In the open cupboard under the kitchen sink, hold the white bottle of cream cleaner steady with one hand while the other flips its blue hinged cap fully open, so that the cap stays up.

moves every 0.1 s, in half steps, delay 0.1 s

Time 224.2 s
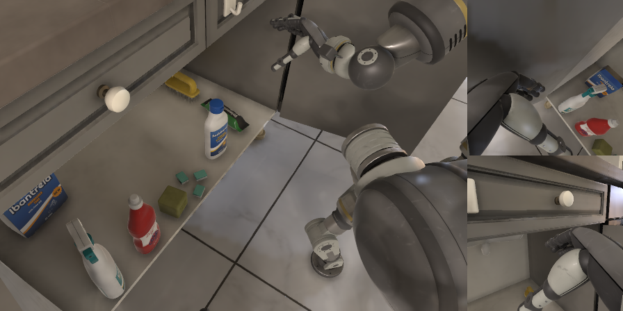C551 R527595403422556527500457590081t513490603i518589604m503590605r489590602l476588586e617533394 L488618273480554582579459546081t513510603i518411604m503411605r489410602l476412586e587565222

hold
R493520512499494497500t500503501i500497501m500496500r500496500l500497501 L499496528498504506500t500497501i500503501m500504500r500504500l500503501
R481550529496486494500t500507501i500493501m500493500r500493500l500495503 L499492569493510512500t500493501i500507501m500507500r500507500l500505503
R474570541493480491500t500510501i500490501m500490500r500490500l500493504 L497490599493512517500t500490501i500510501m500510500r500510500l500507504
R474574541494478489500t500506500i500495500m500495500r500495500 L497490603495514517500t500489500i500510500m500511500r500510500l500506503
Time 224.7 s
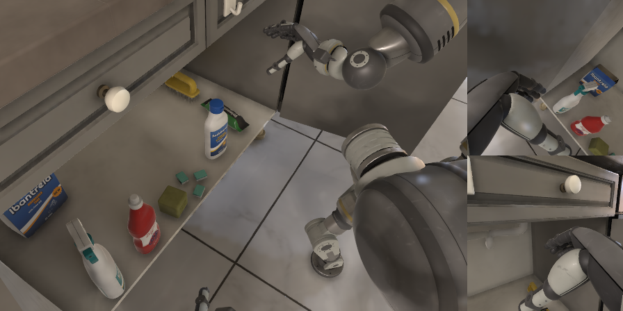C551 R524602406422559520493459591077t513495605i518583606m503584605r490584602l476584588e614534397 L487617283481556581583465544077t513505605i518417606m503416605r489415602l476416588e587567226

R474574541492478488500t500504500i500497500m500496500r500496500l500499501 L498492601494518519500t500490500i500509500m500510500r500510500l501506503
R474576541493478486500t500510501i500495501m500497500l500499501 L498492601496520520500t500489500i500505500m500503500r500506500l501505502
R473574543493478486500t500501500i500499500m500498500e442514538 L497490603498520521500t500499500i500500499m500501500r500501500l500499500
R473574543493480486500t500505500i500498500m500499500e436514538 L500490602498522519500t500499500i500502500m500502500r500502500l500501500
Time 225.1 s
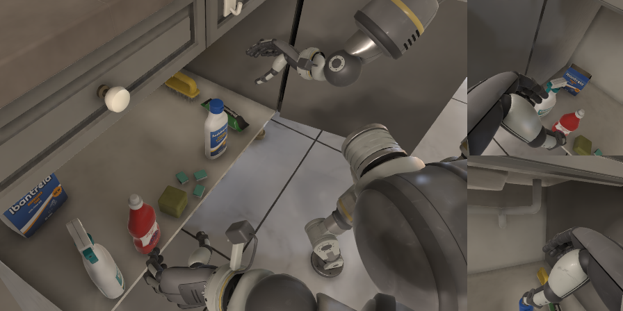C551 R518619415425566504474465590061t513504605i518577606m503578605r490579602l476580590e604537405 L487615305483556581592480533054t513492605i518427606m503425605r490426602l477423591e585571240

R473574543492480483500t500496499i500501499e437516530 L501488600498524519500t500501500l499501500
R475572544491478481500 L501490600498526519500i500502500
R476572546491478481500 L504490602499528517500
R475570548491478481500i500501500 L505490600497530516500
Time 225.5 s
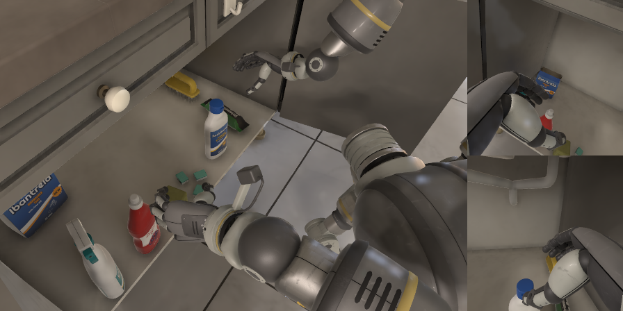C551 R513636424435575488455475586064t513501604i518577605m503578605r490579602l476580590e590541412 L487613328491555583599494515053t513493605i518428605m503427605r490428602l477427592e578573248

R477564549490480478500 L506488598498532514500
R481560549488480477500 L509486597497532512500e421490516
R484554548488482477500 L510486593495532511500
R485546550488484477500 L511486592494534508500
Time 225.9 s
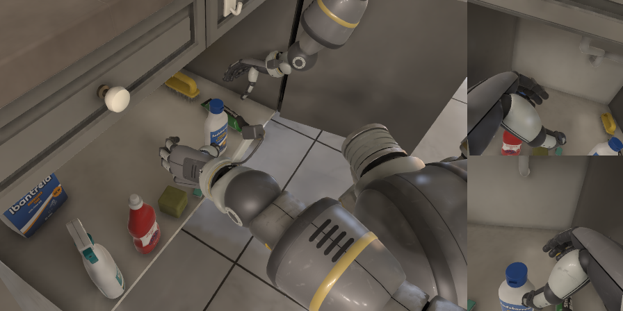C551 R509650434450582472439490579065t513500604i518578605m503578605r490579602l476580590e572545415 L490610350505557582599505491053t513493605i518428605m503427605r490428602l477427592e563572253

R490530539493488482500 L509490565494526504500
R495510522 L502496525
R503502503499500497500
L500498500
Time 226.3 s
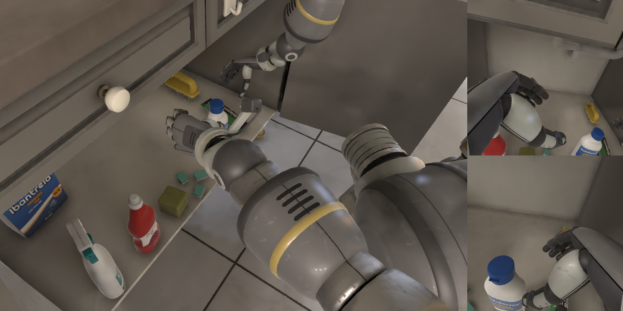C551 R507655440461585465433500575065t513500604i518578605m503578605r490579602l476580590e559549413 L491609360515560579597507476053t513493605i518428605m503427605r490428602l477427592e551569257

hold
R504506500e503506499 L504508502e507510503
R510522502501500498500e509522495 L506524502501500498500e519532510
R512540503502500496500e508540491 L506542502e528552516
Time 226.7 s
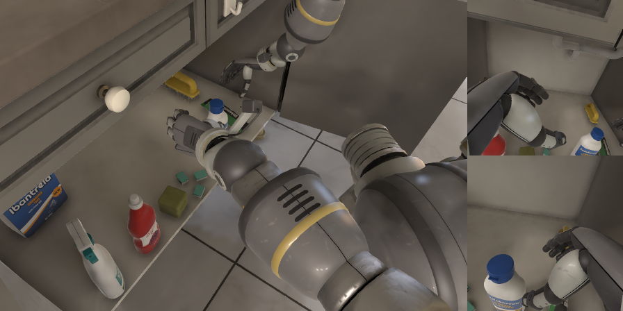C551 R508656440461585465433500575065t513500604i518578605m503578605r490579602l476580590e559549413 L492610361515559579597507476053t513493605i518428605m503427605r490428602l477427592e551569257

R506548502e497550486 L504548502e528556516
R497548501e489554480 L500548500e523552517
R492542499499500502500e490552483 L496540498e521548518
R490532498498500504500e499538493 L493528497499500502500e521544518
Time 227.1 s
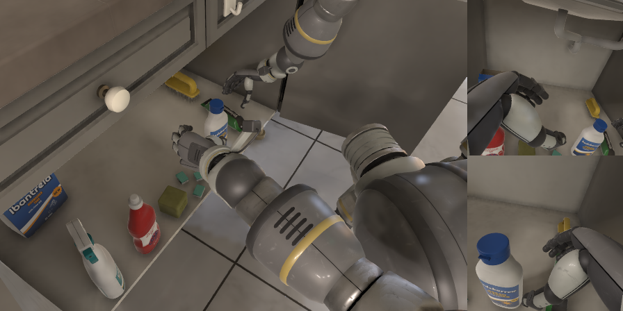C551 R509667441462586466433501575065t513500604i518578605m503578605r490579602l476580590e559560410 L493621361516559579597506476053t513493605i518428605m503427605r490428602l477427592e557581261

R488516497e506522502 L492512499e519532517
Re506508502 L494502499499500502500e512512512
hold
hold
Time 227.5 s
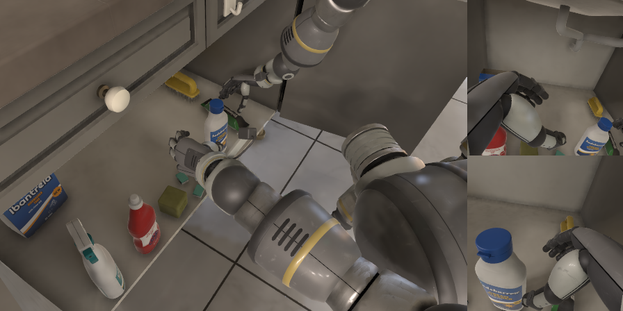C551 R507670440461585465433500575065t513500604i518578605m503578605r490579602l476580590e559565409 L491623361515560579597507476053t513493605i518428605m503427605r490428602l477427592e560587264

hold
R487510484499498502500
R473520467498494504500
R467524460497494503500
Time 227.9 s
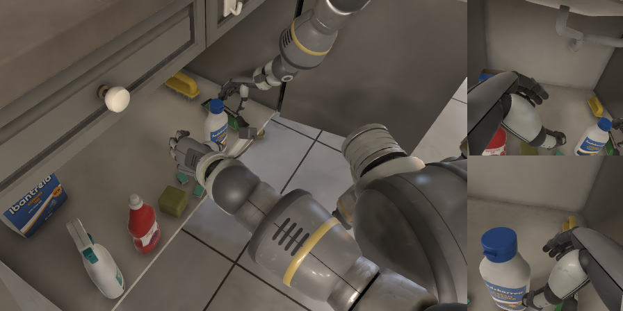C551 R505671438461585464432500574065t513500604i518578605m503578605r490579602l476580590e558566408 L491623361515560579597507476053t513493605i518428605m503427605r490428602l477427592e560587264

R468524462497494503500t500503500i500498500m500498500r500498500l501493502
R467526464t500507500i500495500m500495500r500495500l501490502
R469526470i500495500m500495500
R482516481t500506500i500495500m500495500r500495500l500495500
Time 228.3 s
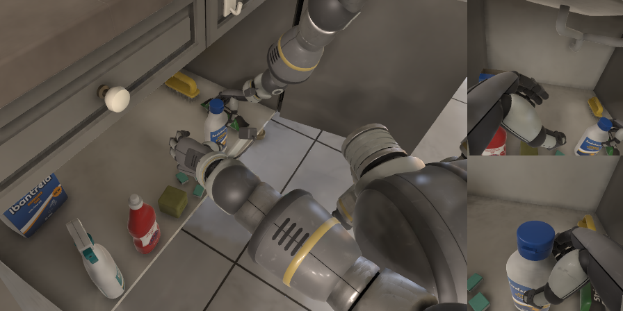C551 R498677430460583461430500571058t513505604i518575605m503575605r490576602l477571592e550572401 L491623361515560579597507476053t513493605i518428605m503427605r490428602l477427592e560587264

Rt500506500i500495500m500495500r500495500l500496500
Ri500495500m500495500r500495500l500496500
Rt500505500i500495500m500495500r500495500l500496500
Rt500504500i500495500m500495500r500495500l500496500
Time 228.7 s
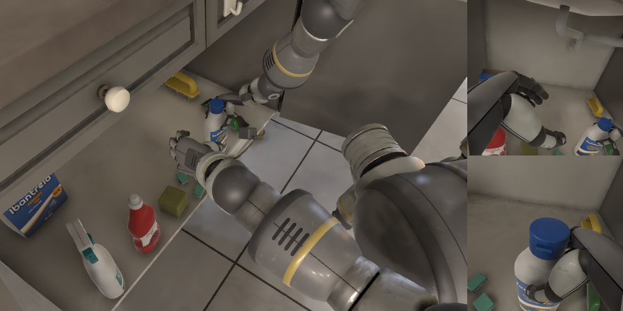C551 R496678428460583461430500571045t513511604i518569605m503569605r490570602l477566592e547574398 L491623361515560579597507476053t513493605i518428605m503427605r490428602l477427592e560587264

R500500500t500500501i500495500m500499500r500495500l500496500
Rt500506500i500497500m500498500r500495500l500499500
Rt502523496i500490499m500495499r500498500l500501500
Rt503538487i500483496m500490497r500496499
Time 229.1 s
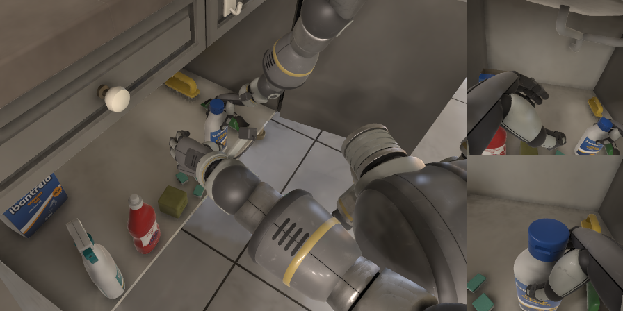C551 R496678428460583461430500571042t513512605i518566605m503567605r489566602l477563592e547574398 L491623361515560579597507476053t513493605i518428605m503427605r490428602l477427592e560587264

Rt504540484i499479495m500489497r500494499
Rt504541484i499477494m500486497
Rt503540484i499476494l500497500
Rr501494499
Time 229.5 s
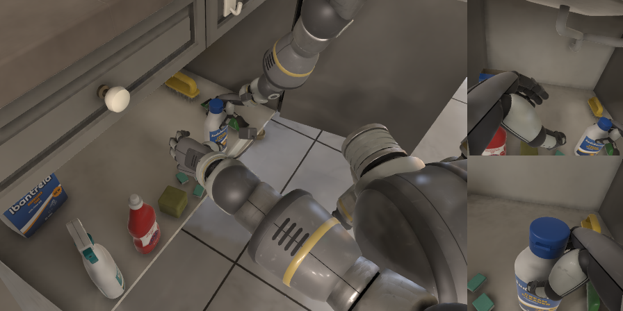C551 R496678428460583461430500571039t514515605i517566605m503567605r489566602l477564592e547574398 L491623361515560579597507476053t513493605i518428605m503427605r490428602l477427592e560587264

Rr501494499l500498500
hold
hold
R503490499
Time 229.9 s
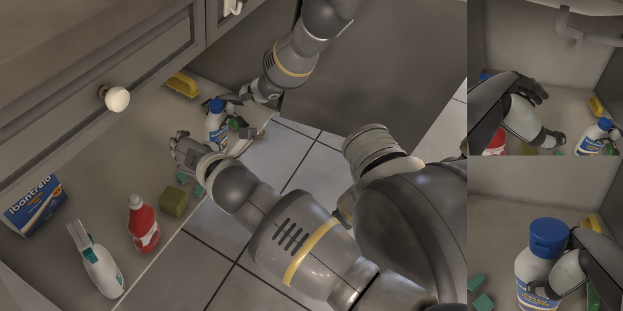C551 R496678428460583461430500571039t514515605i517566605m503566605r489566602l477561592e547574398 L491623361515560579597507476053t513493605i518428605m503427605r490428602l477427592e560587264

R501478492500496500500
R500466470500486500500
R499460447500480500500
R495452435500484500500
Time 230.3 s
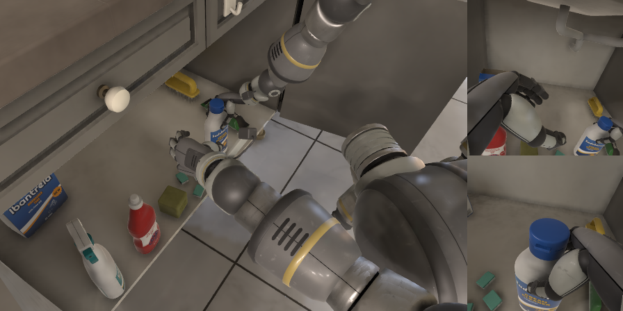C551 R497674423464584459425500566039t513514605i517565605m503566606r489566602l477561592e555569405 L491623361515560579597507476053t513493605i518428605m503427605r490428602l477427592e560587264

R488444432499490502500t502540483
R484442430499494502500
R482444431
R481444433499498502500m501486496l500498500
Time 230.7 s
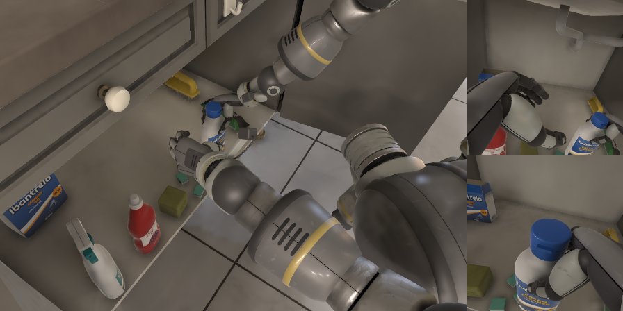C551 R495663408467584457421500561039t512515605i517565605m503566606r489566602l477562592e571564408 L491623361515560579597507476053t513493605i518428605m503427605r490428602l477427592e560587264

R483444434
R486446431
R489450430500498500500
R492454427500494500500
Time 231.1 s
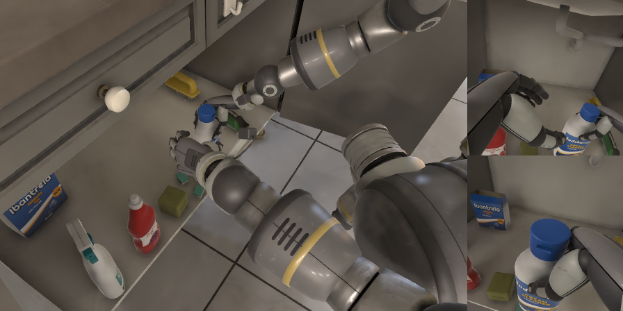C551 R491652393467584456420500561039t512514605i517565605m503566606r489566602l477561592e585567396 L491623361515560579597507476053t513493605i518428605m503427605r490428602l477427592e560587264

R499460426499492502500
R514476426499486502500
R525490430500480500500
R521496457500484500500
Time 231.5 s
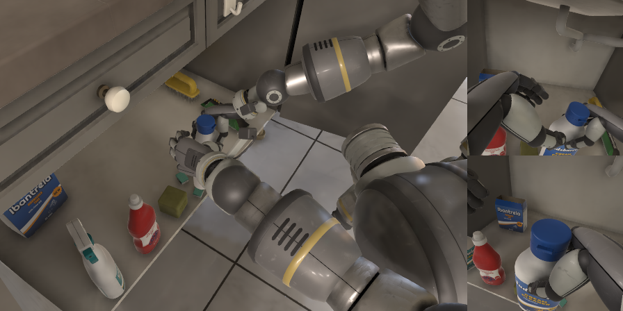C551 R493646377471584454415500553039t512514605i517565605m503566606r489566602l477561592e592569385 L491623361515560579597507476053t513493605i518428605m503427605r490428602l477427592e560587264

hold
hold
hold
L502508516502514501500
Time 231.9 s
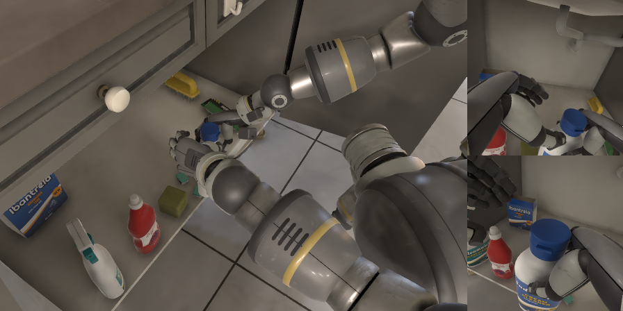C551 R495646373473584452413500549039t512514605i517565605m503566606r489566602l477561592e593568386 L491623361515560579597507476053t513493605i518428605m503427605r490428602l477427592e560587264

L504516532504528500500
L502518531505526498500
R500496500 L502516525503522499500
L501516522503520499500
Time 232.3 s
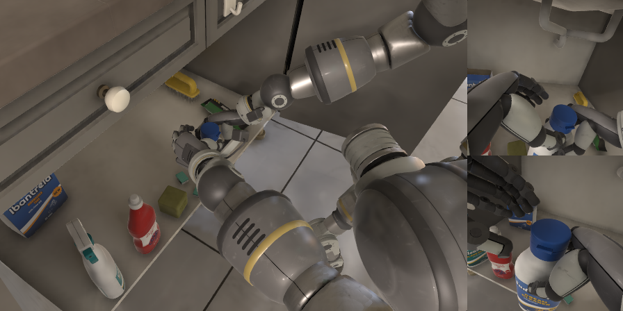C551 R495646373473584452413500549039t512514605i517565605m503566606r489566602l477561592e593568386 L493626367528557577592507461053t513493605i518428605m503427605r490428602l477427592e545584261

L501516518500512500500
L507512518
L514506523
L513508521
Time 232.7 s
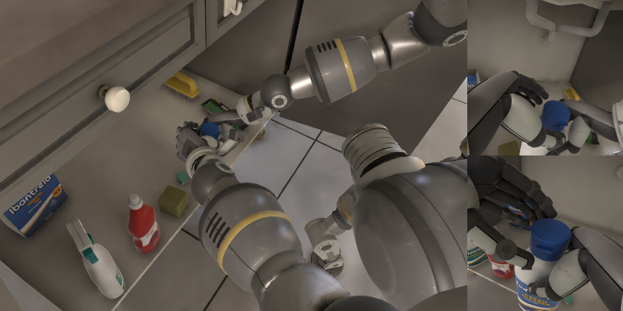C551 R495646373473584452413500549039t512514605i517565605m503566606r489566602l477561592e593568386 L494629371534557575588508454053t513493605i518428605m503427605r490428602l477427592e534579263

L509504515
hold
hold
Li500502500m500501500r500501500l500498499
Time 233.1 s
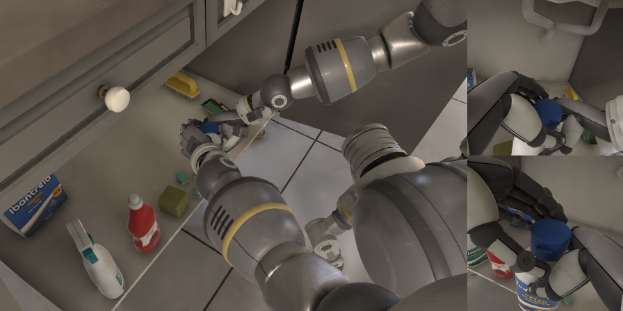C551 R495646373473584452413500549039t512514605i517565605m503566606r489566602l477561592e593568386 L495630373534557575588508454053t513493605i518428605m503427605r490428602l477427592e535579266

Lt500496500i500505500m500505500r500505500l500502499
Lt500493500i500508500m500508500r500508500l500505499
Lt500490500i500510500m500510500r500510500l500508499
Lt500489500i500505500r500505500l500509500
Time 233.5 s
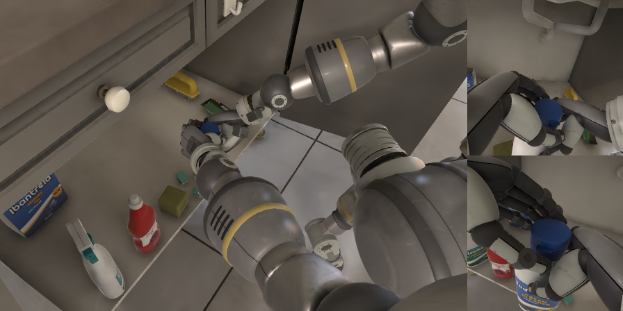C551 R495646373473584452413500549039t512514605i517565605m503566606r489566602l477561592e593568386 L495630373534557575588508454043t513489605i518434605m503434605r490434602l477432592e535579266

Lt500496500i500498500m500501500r500505500l500505500
Rt504541483i500478494l499498500 Lt501495499i500504499m500502499r500504500l500504500
Lt501486497i500510498m500505498
Lt502478494i500515497m500508498
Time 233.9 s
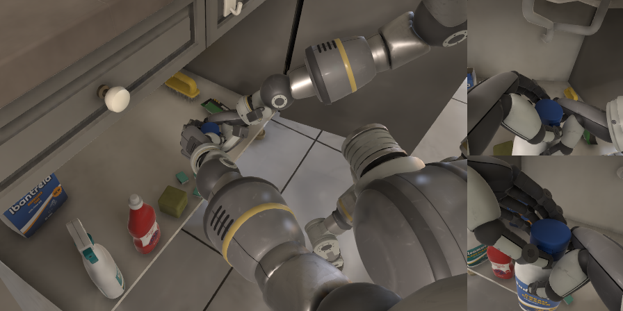C551 R495646373473584452413500549039t512514605i517565605m503566606r489566602l476561592e593568386 L495630373534557575588508454037t513485605i518435605m503435605r490440602l477439592e535579266

Rl500501500
Lt503479494i499515497m500510498r500504499l500502500
hold
Rm501487496l501498500
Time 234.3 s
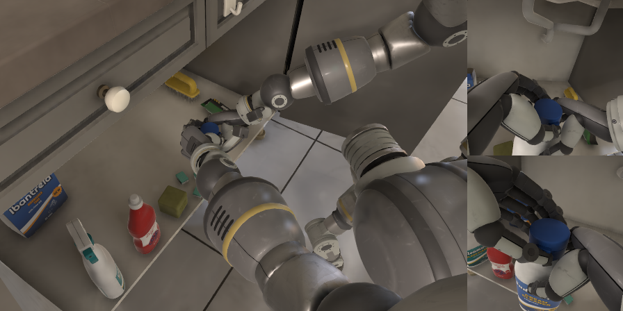C551 R495646373473584452413500549039t512514605i517565605m503566606r489566602l476561592e593568386 L495630373534557575588508454034t512482604i518437605m503436605r489441602l477440592e535579266

hold
hold
L500494500497502492500e486494496
L497488501493502482500
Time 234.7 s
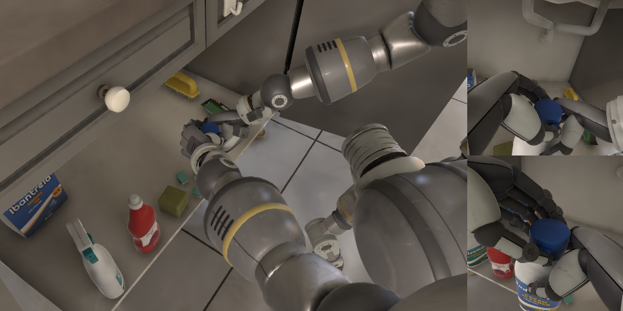C551 R495646373473584452413500549039t512514605i517565605m503566605r489566602l476561592e593568386 L495630374534557575588507454034t512483604i518437605m503436605r489441602l477441592e535579266

L495484502489500476500e488494502
Rm501488497l500501500 L497482503489498476500t507479494e484490502
L494480504492498483500e480488500
L494480504495500491500e485492500
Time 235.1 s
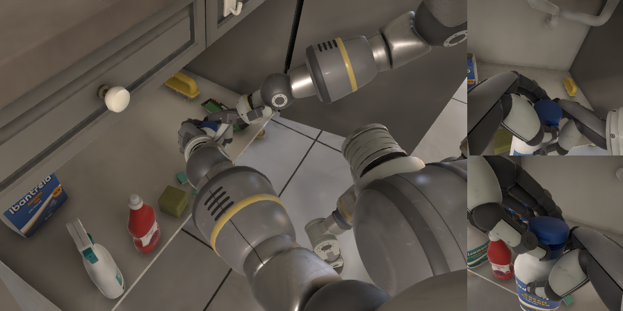C551 R494645373472583452413499549039t513514605i517565605m503566605r489565602l477560592e593568386 L494628373543557570588490454030t512480604i518439605m503437605r489440602l477441592e532578266

Rt502542482l500499500 L497486503t501483495i500511498m501509498l500503500e492496499
L497488501501500498500t498496500m500507499r501504499l500505500e496498498
L499490502t498502502i500509499m500505500r500503500e498498499
Rt505542482i500481495r500495500l501498500 Lt499505502i500507498m500502500r500501500e499500497
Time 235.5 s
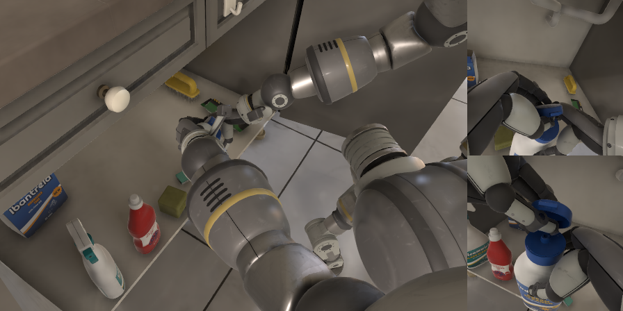C551 R495645373472584453413499549039t510513605i517563605m504565605r490566602l476561592e594568385 L494626374544557569588487454010t513466601i517443605m503444605r490445601l477445592e530576266

Lt501507502i500504499m501501499
Rt507543482 Lt501507502i500503499m501500499
Lt501506502i500502500
Lt501504501i500501500m500501500r500499500
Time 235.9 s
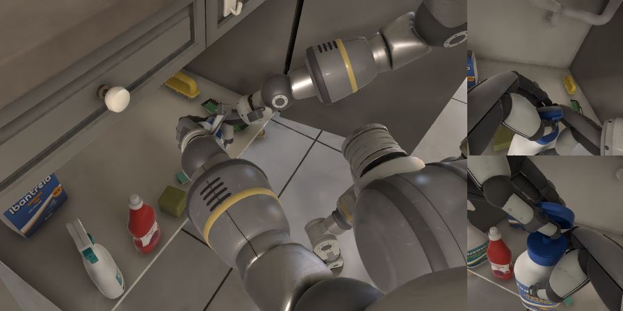C551 R495645373472584453413499549039t510513604i518563605m504565605r490566602l477561592e593568385 L494626374544556570588487454019t513474603i518444605m503442606r489444602l477446592e530576266

Lt501503501
Lt501502500i500501500m500501499
Lt500502500i499500500m500503499r500499500
hold
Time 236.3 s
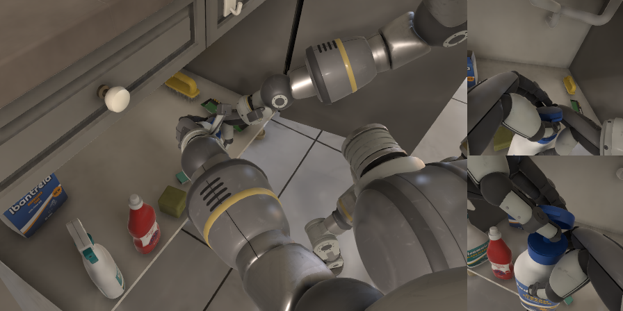C551 R495646373472584453413499549039t511513604i518563605m504565605r490566602l477561592e593568386 L494626374544556570588487454024t513478604i518443605m503440606r489443602l477446592e530576266

Rt507543482l500498499 Lm501503499
Lt500501500i501500500
L490494502500498504500t500502500i501499500m501502499r500499500l500498500
Rt507543482i499480495l500501500 L473490506501494507500t500505500i500495500m500498499r500495500l500493501
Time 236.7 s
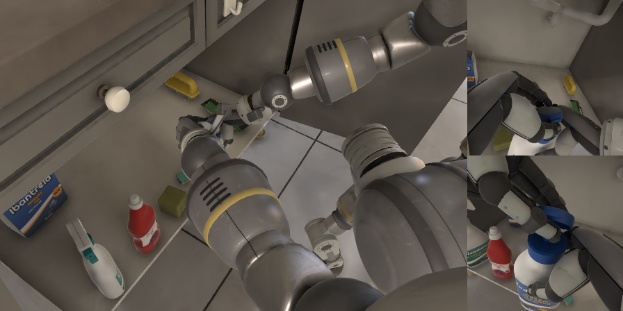C551 R495646373473584452413499549039t512513605i518564605m504565605r490566602l476560591e593568386 L494626374544557570588487454026t513480604i518443605m503440606r489442602l477446592e530576266

L463488510504492510500t500507500i500492500m500495499r500492500l500489500e489490515
L460492511503492514500t500507500i500492500m500493500r500492500l500489500e481486514
Ri499478494r500494499l501499500 L464496513503492514500l500492499e481486518
L467502512503492512500
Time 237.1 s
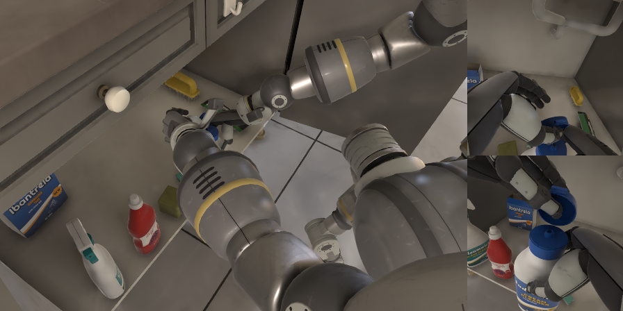C551 R495646373473584452413500549039t514514604i518565605m504566605r489566603l476561591e593568386 L486623377535559573591496459040t513487604i518435605m503435605r489434602l477434592e527574269

L471508512504494510500
L473510512504494510500
Rt503541483 L480500502502496510500
L492484483
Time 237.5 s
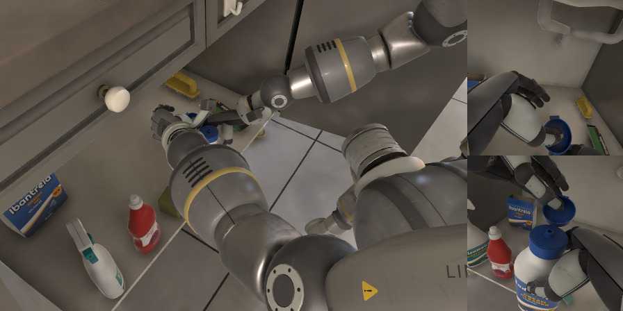C551 R495646373473584452413500549039t514514604i518565605m503566605r489565603l477560591e593568386 L479625379527559576593505464043t513489604i518433605m503433606r489433602l477431591e524571274

L500474470
L502472466e519520456
L501478477e507508468
L500490489e500502485
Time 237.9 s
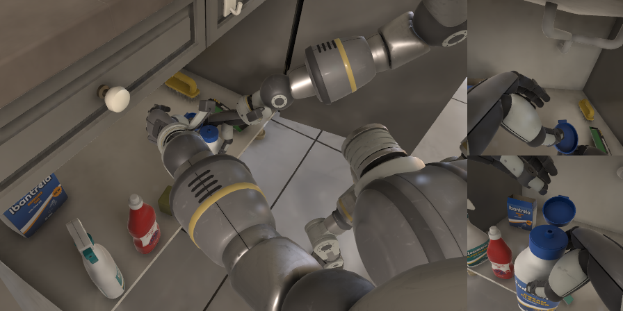C551 R495646373473584452413500549039t514514604i518565605m503566605r489565603l477560591e593568386 L478620373526559576593506464043t513489604i518433605m503433606r489433602l477431591e527575267

L501496498e499500497
hold
hold
hold
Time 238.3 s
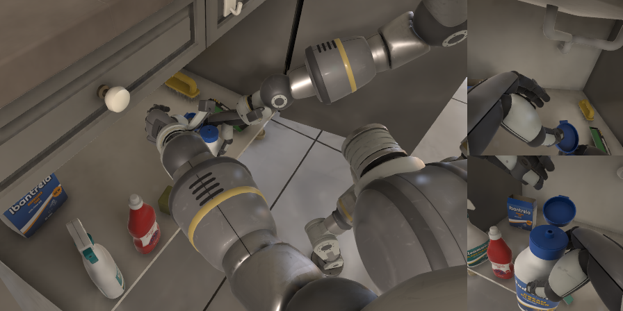C551 R495646373473584452413500549039t514514604i518565605m503566605r489565603l477560591e593568386 L479619373526559576593506464043t513489604i518433605m503433606r489433602l477431591e527575265

L510484472t500501500i500498500m500498500r500498500l500498500e508508462
R498496506500502500500t502541483r501494499 L523466442t500505500i500495500m500495500r500495500l500495500e519516425
R487496531500510500500 L526460429t500508500i500492500m500491500r500492500l501494500e527516416
R477498560499518502500 L526460433t500510500i500490500m500490500r500490500l501493499e527510422
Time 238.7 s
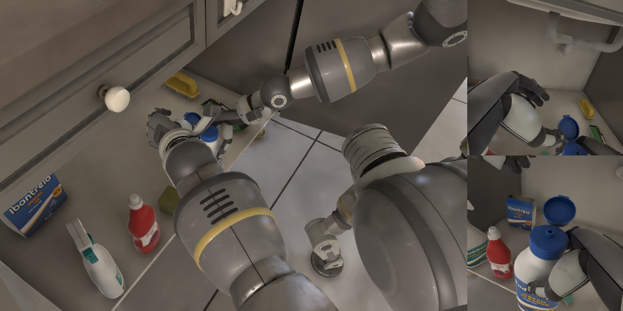C551 R494646374472584453414500551039t514514604i518565605m503566605r489565603l477560591e593568386 L482614365526559576593506464049t513491604i518430605m503430606r489430602l477428592e529577258

R480510572499518502500 L526460433t500509500i500491500m500491500r500491500l500494498
R493524573500512500500 L525462437l500495498
R504534571500506500500 L516478461
R510540569499504502500 L505492489l500499500
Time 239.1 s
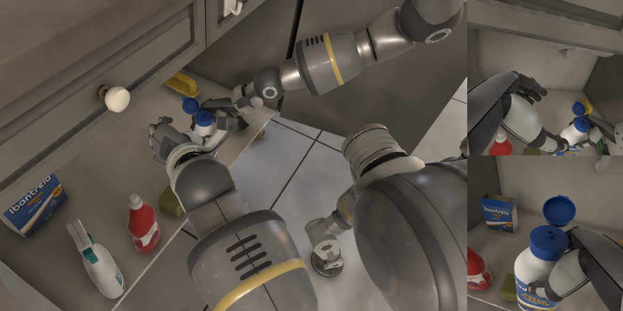C551 R491650390467583456420500560039t513514604i518565605m503566605r489565603l477561591e588569390 L487606351526559576593506464069t513501604i518420605m503420606r489420602l477420590e536578241

R512544568 L500498500
R515544567 Ll500499500
R517544566
R518544564500502500500
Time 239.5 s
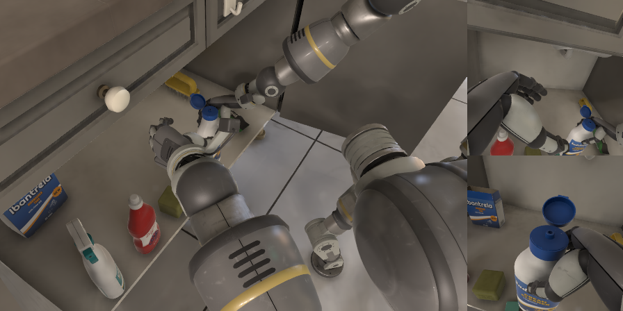C551 R494660404465583456421499561039t513514604i518565605m503566605r489566603l477561591e577564404 L487606350526559576593506464070t513502604i518420605m503420606r489419602l477419589e536578240

R517544566500504500500
R516544565500506500500
R510542569500510500500
R506538568500516500500
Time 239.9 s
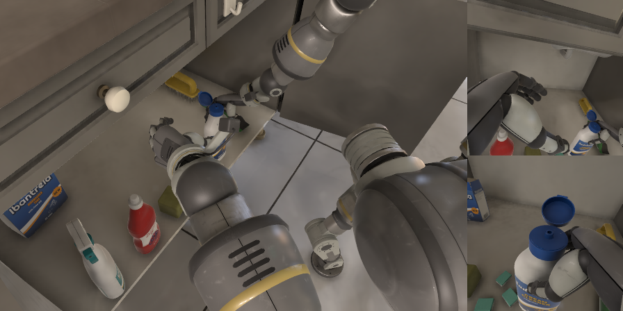C551 R497671419464582456423500564039t513514604i518565605m503566605r489566603l477561591e562565409 L487606350526559576593506464070t513502604i518420605m503420606r489419602l477419589e536578240

R501526548500516500500
R500516526500512500500
R499514513500508500500
R500512504
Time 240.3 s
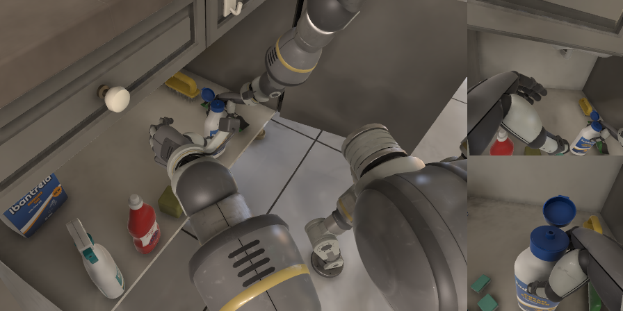C551 R497676428459582460429499571039t513514604i518565605m503566605r489566603l477561591e550572401 L487606350526559576593506464070t513502604i518420605m503420606r489419602l477419589e536578240

R500506500
hold
hold
R501504503t501532490i500483496m500491498r501495499
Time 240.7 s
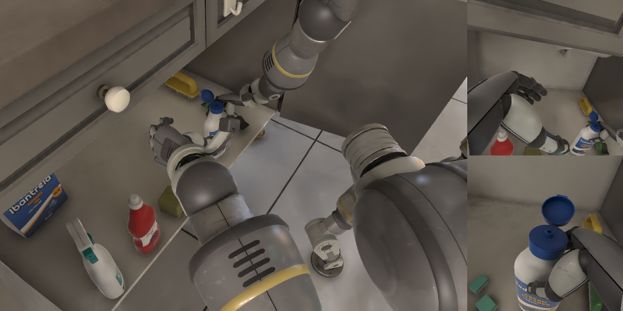C551 R496678428459582460430500571039t513514604i518565605m503566605r489566603l477561591e546575397 L487606350526559576593506464070t513502604i518420605m503420606r489419602l477419589e536578240

Rt500512498i500494499m500497499r500498500
Rt499500500i499500500m500501500r500501500l500501500
R504502500t499500500i499501500
Rt499500500i500501500m500501500r500502500l500502500
